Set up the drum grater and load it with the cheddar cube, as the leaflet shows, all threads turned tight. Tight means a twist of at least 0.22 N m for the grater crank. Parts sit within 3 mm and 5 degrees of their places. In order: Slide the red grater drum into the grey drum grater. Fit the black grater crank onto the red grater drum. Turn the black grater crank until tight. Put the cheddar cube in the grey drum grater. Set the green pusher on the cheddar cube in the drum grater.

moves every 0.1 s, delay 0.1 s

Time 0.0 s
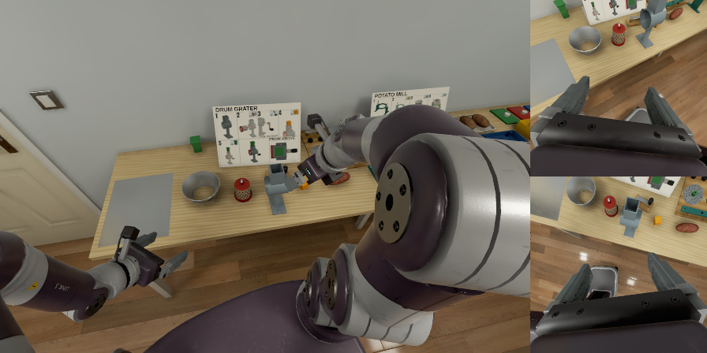C551 R523623347476589538582498557094e529534267 L433657315528567569589509455094e424550263

hold
B503500500
B512499499
B524497497
L499501504 B535495496
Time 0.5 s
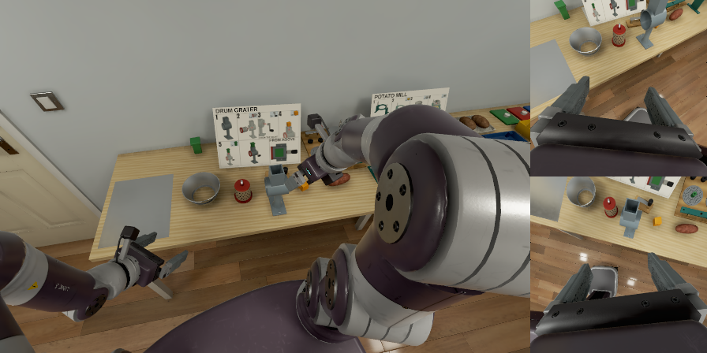C550 R523622348476589539582498557094e528535268 L433656316528567569589510455094e424550265

R498502508 B545494495
B553494495
B559493494
B562492493
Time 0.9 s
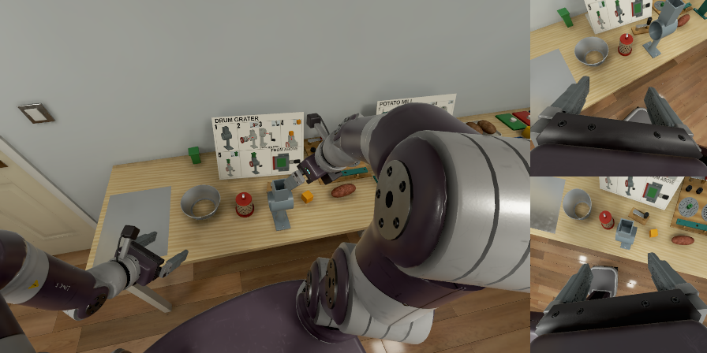C551 R523623348476589538582498557094e529534265 L433657316528567569589509455094e425551261

B563492493
B562492493
B559493494
B553493495
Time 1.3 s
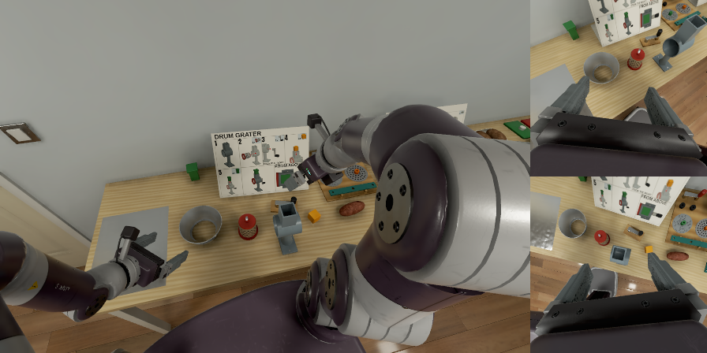C551 R523623347476589538582498557094e530534264 L433657315528567569589509455094e426550260

B545494495
B535496496
B524498497
B512498499
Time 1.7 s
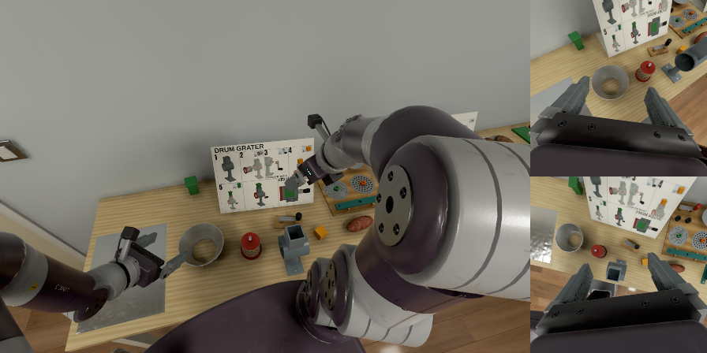C551 R524623346476590538582498557094e529534263 L434657314528567568589509455094e425550260

hold
hold
hold
hold
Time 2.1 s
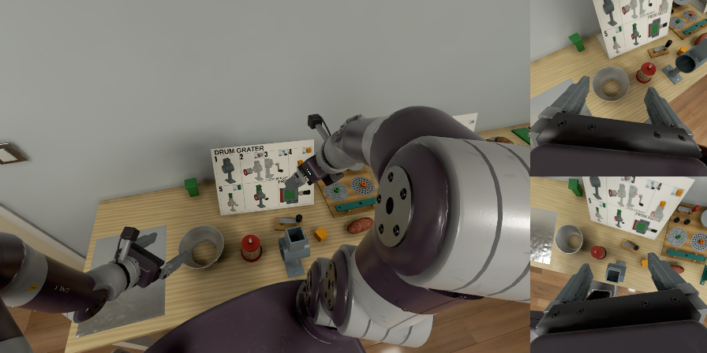C551 R524623347476589538582498557094e528535267 L433657315528567569589510455094e424550264

hold
hold
hold
hold
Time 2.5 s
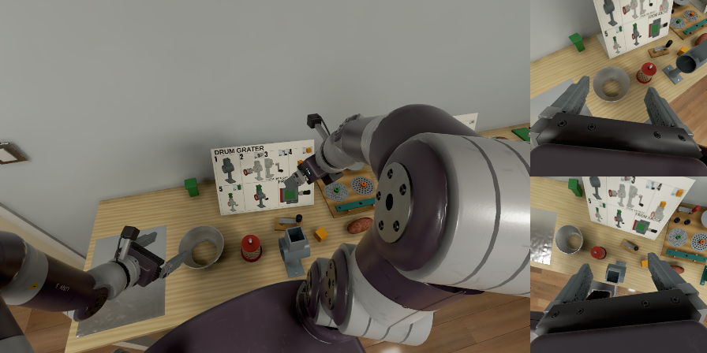C551 R523623347476589538582498557094e529534267 L433657315528567569589509455094e425550263

R500500498501498499500 L500501497499500500500
R497503498503490495500 L496509492493499502500
R492507497505481491500 L491519486486498504500
R489511496507471486500 L487526478480498506500
